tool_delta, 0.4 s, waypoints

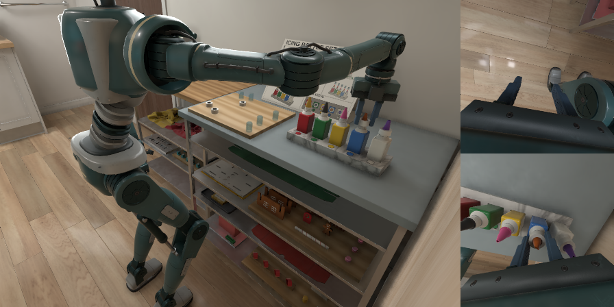R 403 320 707, 0 100 0, 96 0 -29, 30. L -450 847 1082, -1 100 -1, 71 0 -71, 61. Base. Camera 1309, 1 53 85, 100 -1 0

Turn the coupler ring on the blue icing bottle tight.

R500500502500499600494 L500501500501501499500 B500500500
